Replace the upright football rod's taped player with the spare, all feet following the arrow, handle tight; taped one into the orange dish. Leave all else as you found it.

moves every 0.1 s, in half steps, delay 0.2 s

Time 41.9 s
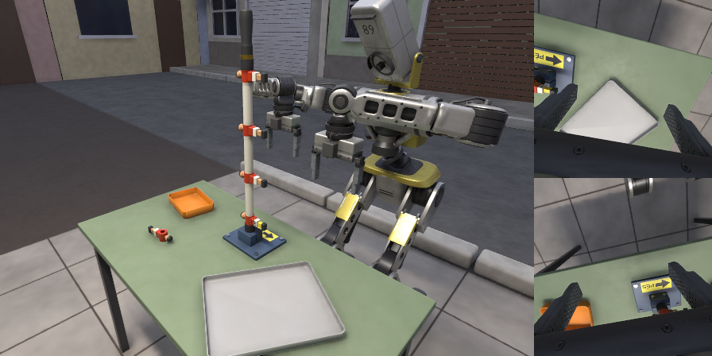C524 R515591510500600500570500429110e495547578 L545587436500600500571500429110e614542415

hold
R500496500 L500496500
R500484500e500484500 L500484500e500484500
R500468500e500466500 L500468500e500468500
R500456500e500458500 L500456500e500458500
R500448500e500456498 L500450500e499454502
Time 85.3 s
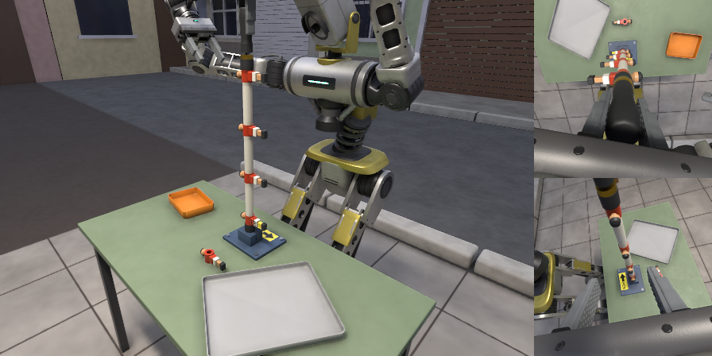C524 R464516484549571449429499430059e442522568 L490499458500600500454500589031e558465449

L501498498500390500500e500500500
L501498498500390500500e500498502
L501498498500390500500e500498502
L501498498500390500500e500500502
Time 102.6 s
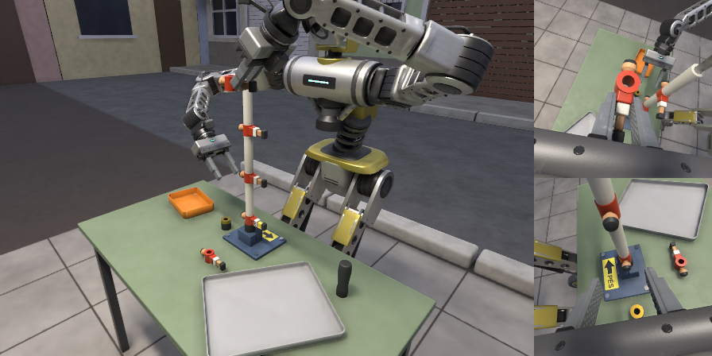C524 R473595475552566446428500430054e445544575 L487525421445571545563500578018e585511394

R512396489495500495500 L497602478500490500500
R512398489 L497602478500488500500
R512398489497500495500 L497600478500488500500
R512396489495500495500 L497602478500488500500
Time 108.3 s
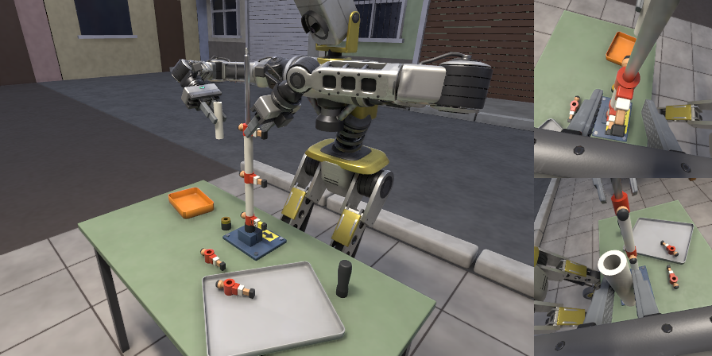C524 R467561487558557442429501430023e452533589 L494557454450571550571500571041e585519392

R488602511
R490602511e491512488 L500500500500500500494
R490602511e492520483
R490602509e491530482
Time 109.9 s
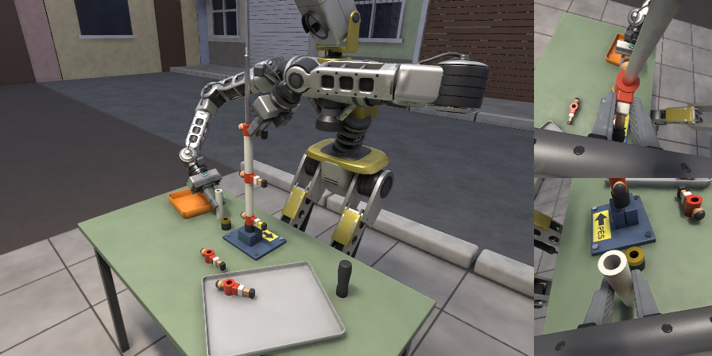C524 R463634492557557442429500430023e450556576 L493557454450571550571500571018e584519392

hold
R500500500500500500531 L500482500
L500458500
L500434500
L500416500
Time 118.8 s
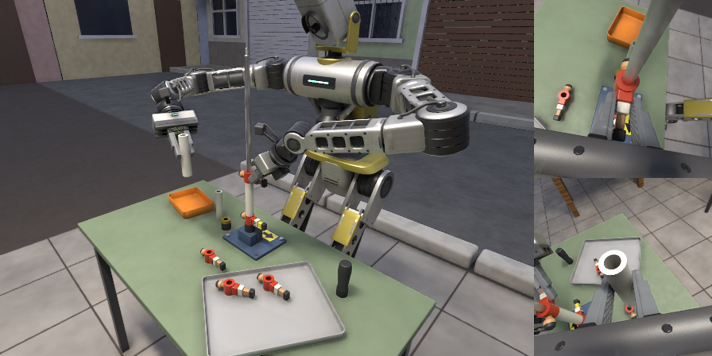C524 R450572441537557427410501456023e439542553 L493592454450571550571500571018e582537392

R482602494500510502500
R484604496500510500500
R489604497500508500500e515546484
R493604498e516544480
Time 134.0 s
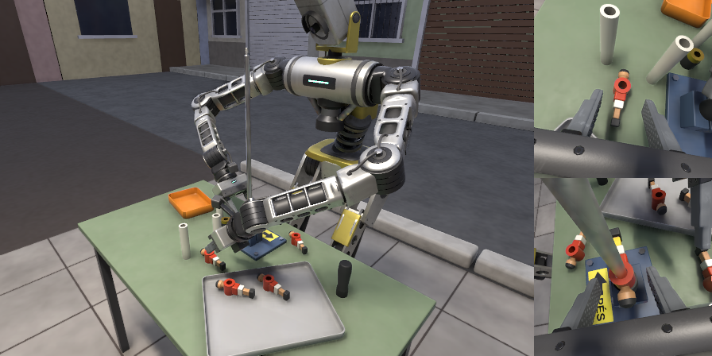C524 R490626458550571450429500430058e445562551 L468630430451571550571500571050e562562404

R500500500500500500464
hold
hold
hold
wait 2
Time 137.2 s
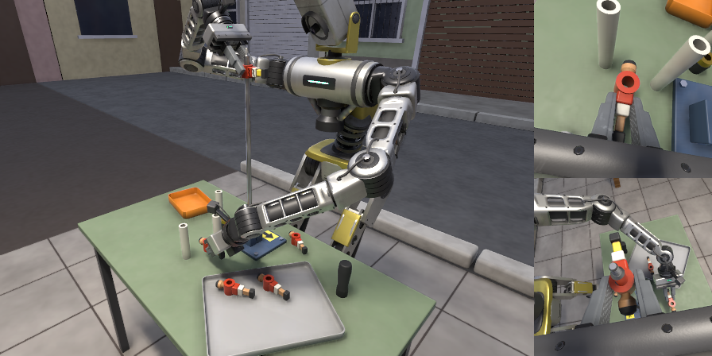C524 R490517457550571450429501430027e439517543 L464632433449570550570500571018e558567408

R479426524 L502396501
R455454544 L503396503
R435482561 L503398503
R429506571500498500500 L505396505e510438481
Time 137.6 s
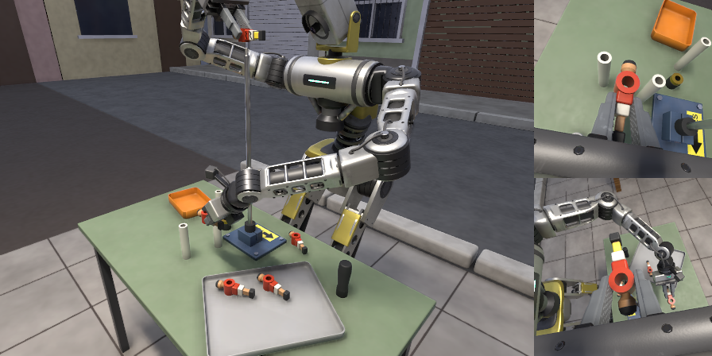C524 R487498461550571450429500430027e442507539 L465609433450571550570500571018e562553400

R431534570 L505396505
R438556565 L505396505
R449574554 L503396505
R459590543e508550576 L505396503
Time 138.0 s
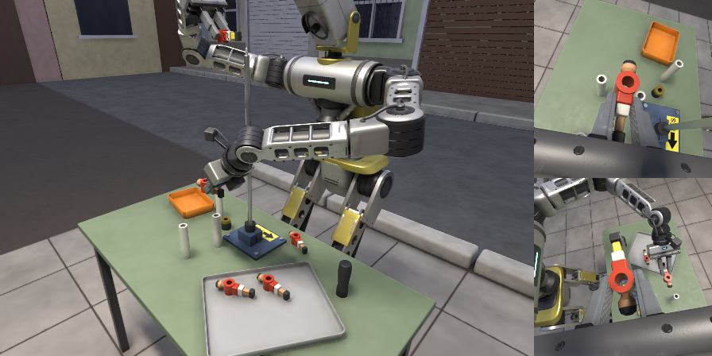C524 R472502476550570450429500430027e440513552 L466586434450571550570500571018e564540396

R463596536500498500500e516542574 L505398503
R467598533 L505398505
R467598533500498500500 L505396505e503444503
R467598535 L503394505
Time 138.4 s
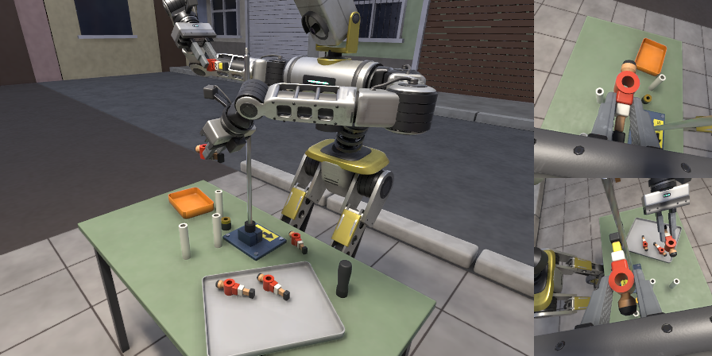C524 R463522485551570450430500429027e442524569 L467563435450571550570500571018e566529395

R467598535502498501500 L503398505
R465598533 L505398505
R465596533500498500500 L505396503
R467596535 L505396505
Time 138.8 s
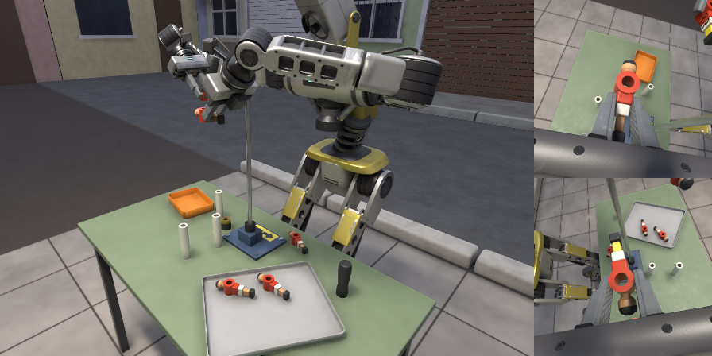C524 R456543493551571451431501428027e448530583 L469540436450571550571500571018e566517396

R467598535 L505398505
R465598535500498502500 L505398503
R465598535 L508398508
R467598533 L518404514
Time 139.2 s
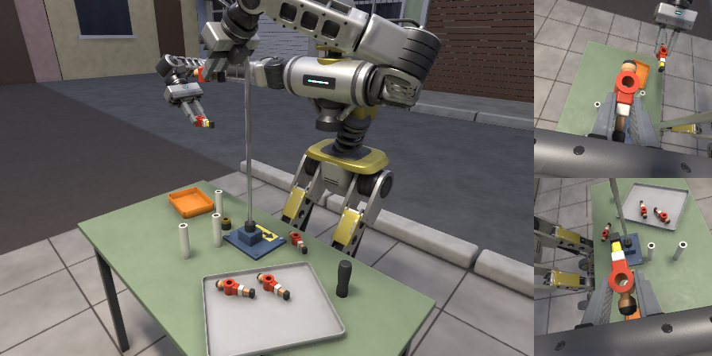C524 R449565501552570452431500427027e453532590 L470517437450570550571500571018e564507400

R467596533500498500500 L541428531e519458512
R467596535 L563456546e545470497
R467598535 L575484556e559486488
R469598532 L578504557
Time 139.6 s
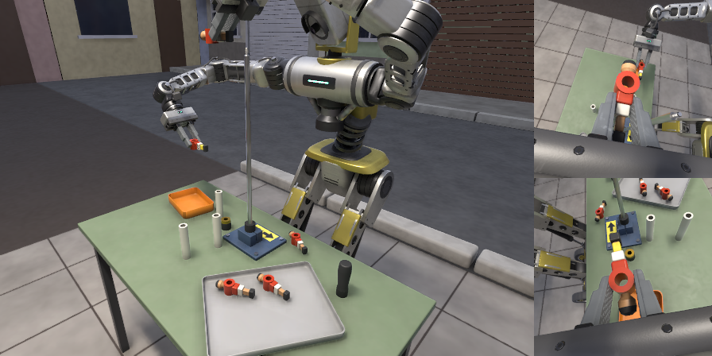C524 R441587508553570452433500426027e454533592 L476499442450571550570500571018e564497404

R472600528500498502500 L562512544
R475602525 L543512531
R480604519 L520508516
R487600514e482540461 L505502505
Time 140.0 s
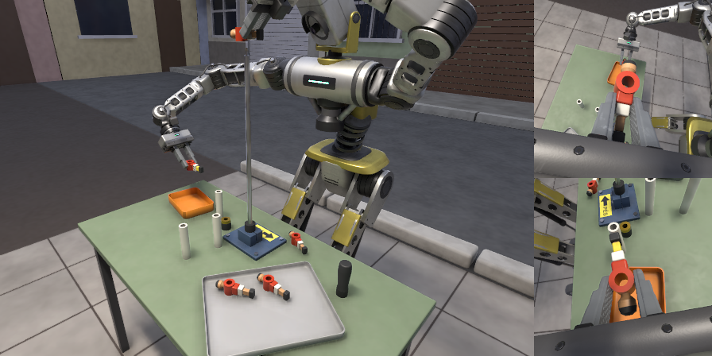C524 R435609515553570453433500425027e452539588 L491500453449570550570500571018e577496401

R493582506 L500500500500502500500
R496558501 L500500500
R500530502
R500508500
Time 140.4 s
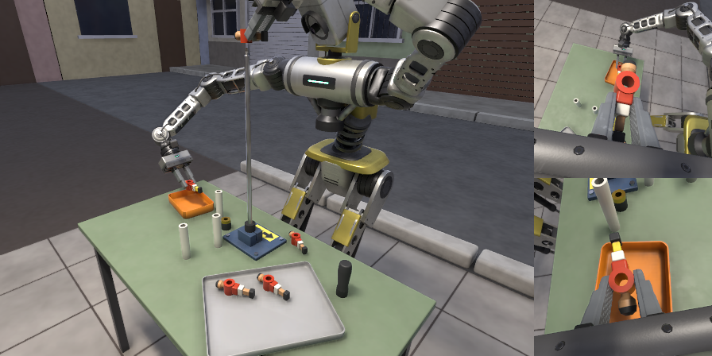C524 R432629517553571453433500425027e449547581 L493500454450571550571500571018e578496401

hold
hold
R500516500 L500512500
R500532500 L500526500
R500540498 L498532499500500498500
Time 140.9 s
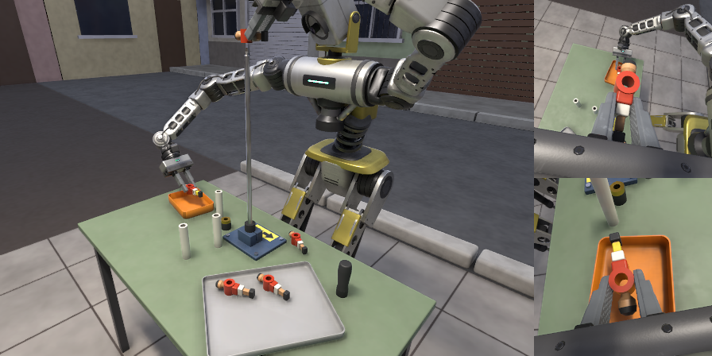C524 R432631518553571453433500426027e448549579 L493500455450570550571500570018e578496401

R500540498 L500532498
R500532500500502500500 L500536500
R500520500 L502548500
R500514500 L500572500
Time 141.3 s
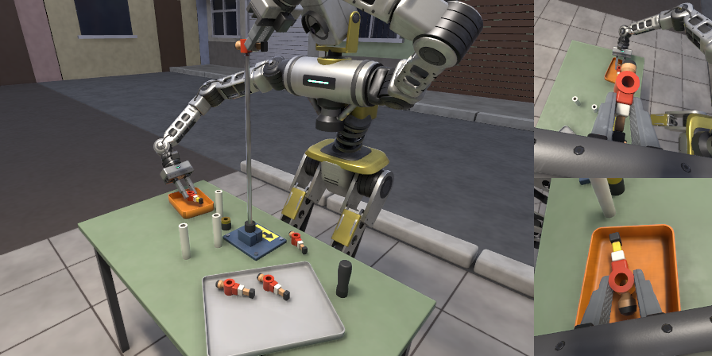C524 R432639517553571453433500425027e448554575 L493506454451571550571500570018e579499399

R500512498500500500519 L500592500e517534484
R500508498 L500604500e517534486
L500608500e513542485
L500610498
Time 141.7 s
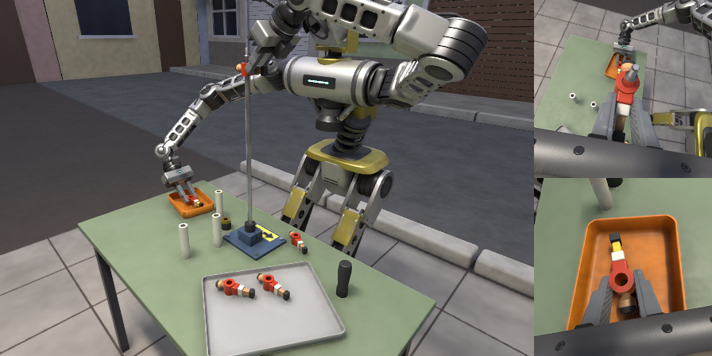C524 R432643517552571452433500426039e448557573 L493522455451571550571500570018e581505396

L500608500
L500608500
R500496500 L500608500
R500476500 L500608500e499540494
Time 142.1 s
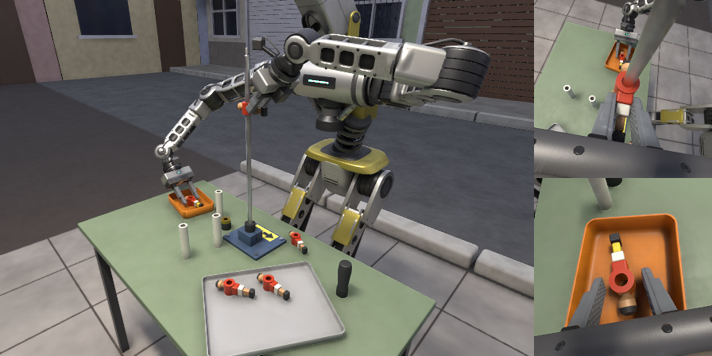C524 R432643517552571452433500426046e448557573 L493546455451571550571500570018e583515393

R501450498 L500608500e493536498
R508426482 L500608498
R520418462497500497508 L500608498
R532432437497502495500 L500608500
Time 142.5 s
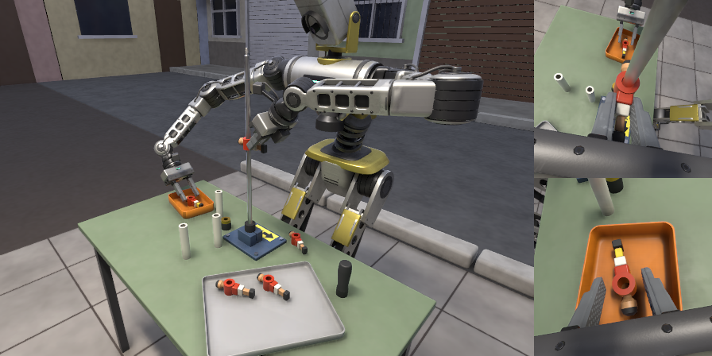C524 R432638517552571452433500426046e448553576 L493570455451571550571500570018e583524392

R543454415494502493500 L500608500
R547462404494502493500 L500608498
R547464404494502493500 L502608500e485548508
R547464404494502493500 L502606500
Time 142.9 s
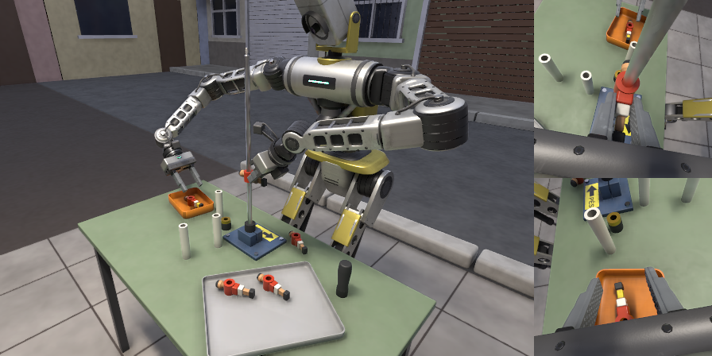C524 R439623504554568450432500427054e448548579 L493594455451571550571500570018e580536392

R549466406494502493500e484504459 L500600498
R549464404493502496500e486506458 L500576498
R547464406493504496500e487510454 L500550500
R548470408494504493500 L500532500
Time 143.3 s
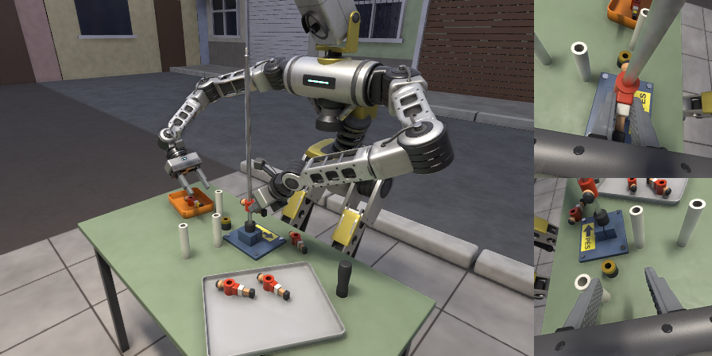C524 R449616483556563447431501428054e445550571 L493618455451571550571500570018e577548394

R542482411494502493500 L500524500500500500532
R528510440 L500512498
R514532472
R504526493
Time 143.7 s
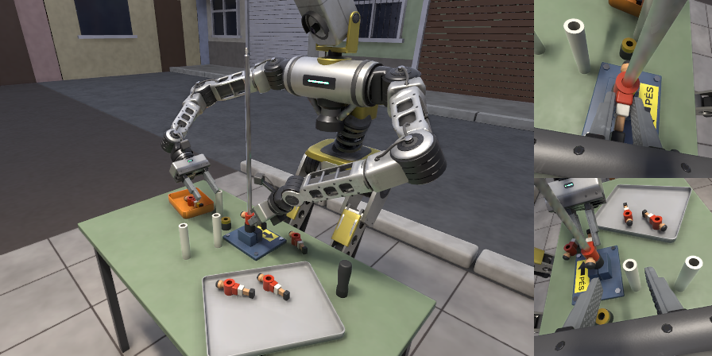C524 R460609462558558443429501429054e442553560 L493626455451571550571500570036e576553396

hold
R500500500
L503500497
L517500484
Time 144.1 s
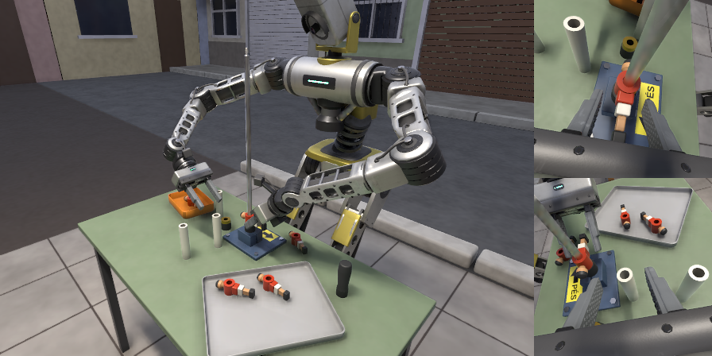C524 R461614458558558442429500429054e443556556 L493627454451571550571500570050e576553396

L533500467
L553500448
L570498440500502500500
L577494461500514500500
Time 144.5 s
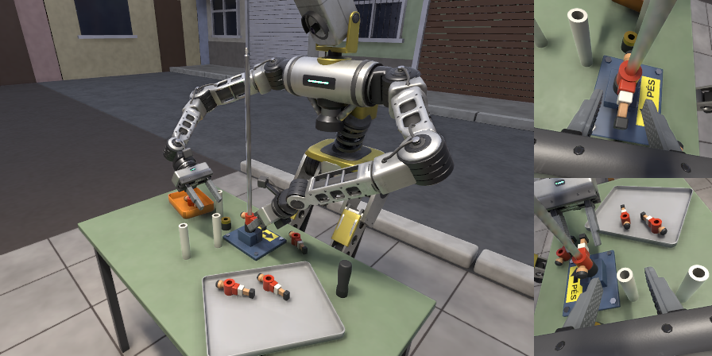C524 R461614458558558442429500429054e443556556 L497627451451571550571500570050e581553395

L576490492500528500500
L569488512500534500500
L563488524500536500500
L560496526500536500500
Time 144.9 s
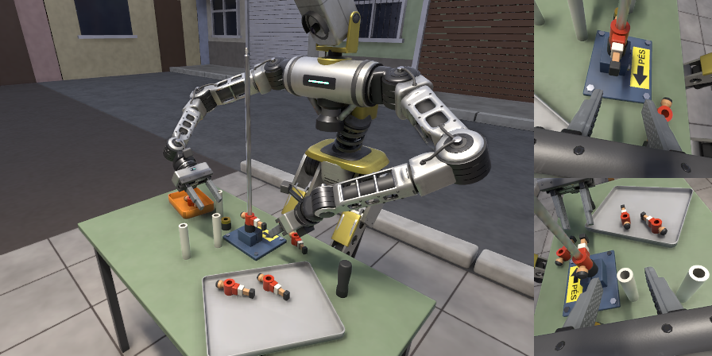C524 R461614458558558442429500429054e443556556 L513625443456571555578500563050e598552395

L556506526500534500500
L537524518500524500500e496506501
L516538508500512500500
L504528501
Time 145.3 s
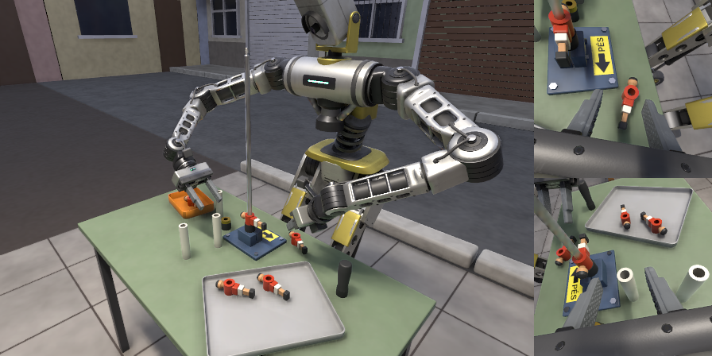C524 R461614458558558442429500429054e443556556 L526624448472571564592500540050e603551395

hold
hold
hold
hold
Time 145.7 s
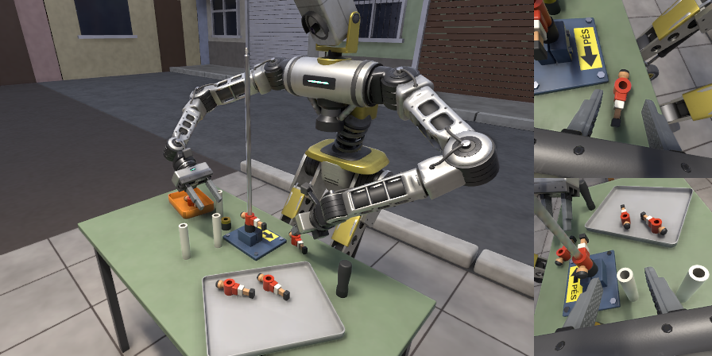C524 R461614458558558442429500429054e443556556 L528630449475571566594500535050e601553395

R505516495500502500500
R510534489
R517552484
R518564481
R519562483498500500500
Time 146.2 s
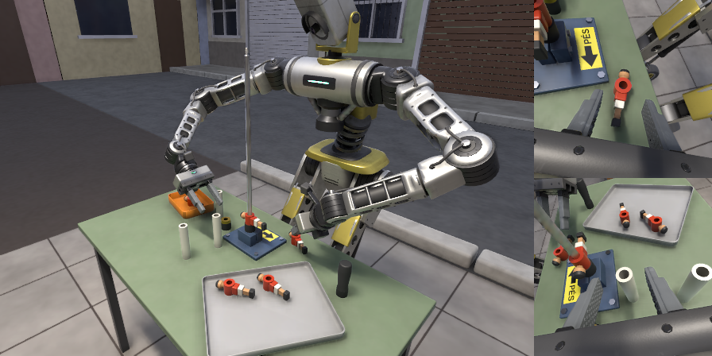C524 R462617457558558442429500430054e443558554 L528630449475571566594500535050e601553395

R513548486
R506534492
R501526498
R500516500
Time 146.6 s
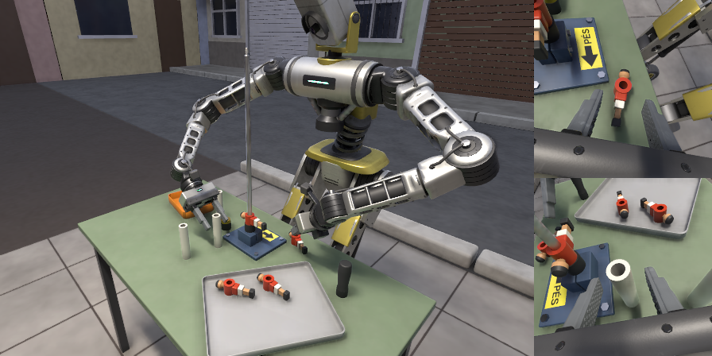C524 R466630454558557441429500430054e446566549 L528630449475571566594500535050e601553395

R500508500
hold
hold
R500500500500500500464
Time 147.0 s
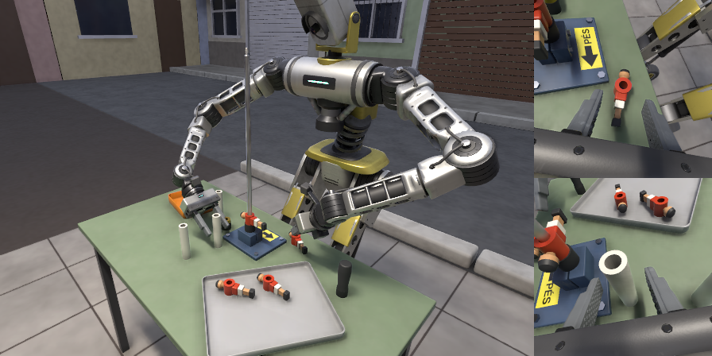C524 R466634453557557441429500430054e448568547 L528630449475571566594500535050e601553395

hold
hold
hold
hold
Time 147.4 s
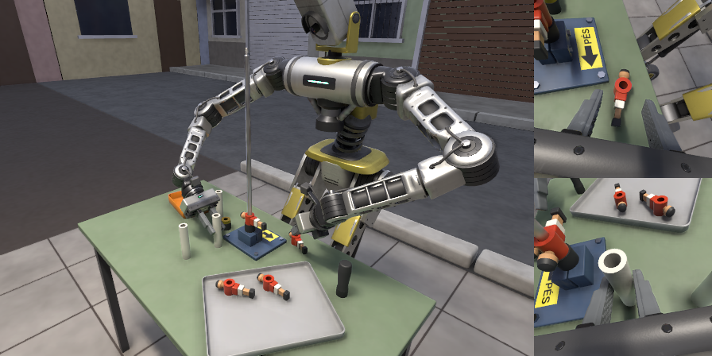C524 R466634453557557441429500430023e448568547 L528630449475571566594500535050e601553395

R500500500500500500494
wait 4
R500496500
R500474500
R500448500
R500420500e478452518
R500402500e477442522
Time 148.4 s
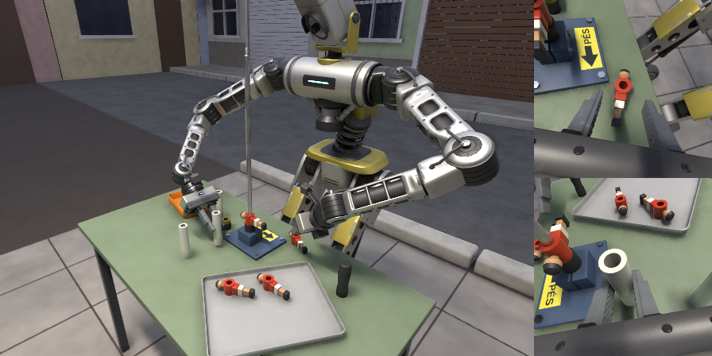C524 R466630453557557441429500430023e447567548 L528630449475571566594500535050e601553395

R500392500e479442524
R500390500e482446521
R500390500e486446520
R502392500
